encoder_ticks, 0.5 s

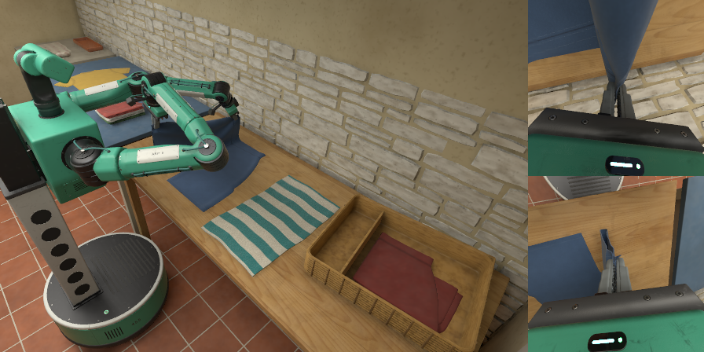R joints 101 46 -67 130 -63 90 -90, 376 -112 264, 0 31 -95, 0 95 31, 4. L joints 100 -14 -101 38 76 -79 38, 799 -114 158, 50 17 -85, 21 93 30, 5. Torso joints 516. Base. Camera -120 -1233 915, 56 55 -62, 72 -70 4
3199,2569,1291,3530,1329,3072,1028,4,3183,1885,900,2486,2913,1148,2485,5,516,0,0,2048

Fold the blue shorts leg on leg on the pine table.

3210,2551,1275,3525,1324,3059,1038,0,3185,1908,900,2519,2909,1148,2495,5,517,0,-10,2048
